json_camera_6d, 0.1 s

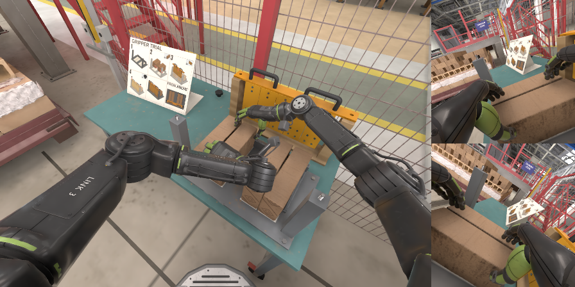R 120 -53 739, -32 57 76, -80 -59 12, 74, tips 15 2 124, 21 91 125, 4 91 125, -13 92 121, -28 93 108. L 26 41 654, -4 20 98, 78 61 -10, 74, tips 15 -2 124, 21 -91 126, 4 -92 125, -13 -91 122, -27 -92 108. Base. Head 0 50. Camera 679, 0 -64 -77
{"right": {"position": [0.120, -0.053, 0.739], "rotation": [-0.517, 0.566, -0.642, -0.796, -0.594, 0.117], "gripper": 0.074, "thumb": [0.015, 0.002, 0.124], "index": [0.021, 0.091, 0.125], "middle": [0.004, 0.091, 0.125], "ring": [-0.013, 0.092, 0.121], "little": [-0.028, 0.093, 0.108]}, "left": {"position": [0.026, 0.041, 0.654], "rotation": [0.620, -0.763, 0.182, 0.784, 0.613, -0.100], "gripper": 0.074, "thumb": [0.015, -0.002, 0.124], "index": [0.021, -0.091, 0.126], "middle": [0.004, -0.092, 0.125], "ring": [-0.013, -0.091, 0.122], "little": [-0.027, -0.092, 0.108]}, "base": [0.000, 0.000, 0.000], "head": [0.000, 0.872]}

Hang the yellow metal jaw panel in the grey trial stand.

{"right": {"position": [0.121, -0.070, 0.720], "rotation": [-0.517, 0.566, -0.642, -0.796, -0.594, 0.117], "gripper": 0.074, "thumb": [0.015, 0.001, 0.124], "index": [0.021, 0.091, 0.125], "middle": [0.004, 0.091, 0.125], "ring": [-0.013, 0.092, 0.121], "little": [-0.028, 0.094, 0.108]}, "left": {"position": [0.026, 0.026, 0.636], "rotation": [0.620, -0.763, 0.183, 0.784, 0.613, -0.100], "gripper": 0.074, "thumb": [0.015, -0.002, 0.124], "index": [0.021, -0.091, 0.125], "middle": [0.004, -0.092, 0.125], "ring": [-0.013, -0.092, 0.122], "little": [-0.027, -0.093, 0.108]}, "base": [0.000, 0.000, 0.000], "head": [0.001, 0.872]}
